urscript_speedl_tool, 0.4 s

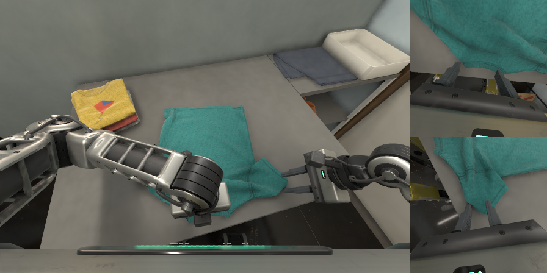R 225 450 153, -45 88 15, 0 -17 98, 32. L -10 450 83, 0 100 0, 99 0 14, 79. Base. Head 0 56. Camera 1278, 0 83 56, 100 0 0

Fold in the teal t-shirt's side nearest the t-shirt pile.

speedl(in_tool([0.045, 0.071, -0.060, 0.11, -0.16, -0.35]), a=5) # right
rq_move(182) # right
speedl(in_tool([0.061, -0.081, -0.055, 0.00, -0.05, 0.08]), a=5) # left
rq_move(95) # left
set_base([0.000, 0.000, 0.000])
set_head([0.00, 0.00])
